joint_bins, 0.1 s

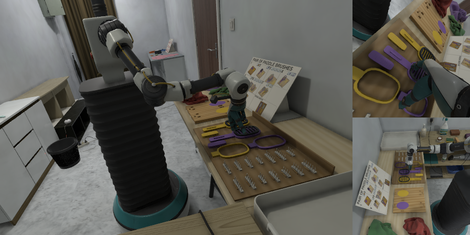R joints 13 46 79 61 -85 -87, 407 -516 73, 7 -36 -93, 24 91 -34, 96, tips 15 -12 123, 23 106 124, 6 106 125, -10 40 67, -21 39 59. Torso joints 413. Base. Camera -71 -1140 525, 28 86 -42, 92 -36 -14

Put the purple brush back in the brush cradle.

131 129 126 138 123 128 255 128 128 128 128 128 128 128 128 128 128 128 128 128 128 128 128 128 128 128
